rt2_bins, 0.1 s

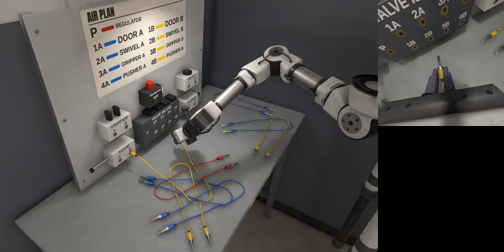R 825 108 890, 61 -19 -77, -29 -96 0, 12. Base. Camera 288 804 1576, 47 -67 -57, -82 -57 0

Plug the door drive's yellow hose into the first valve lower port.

0 131 133 131 128 128 141 255 128 128 128
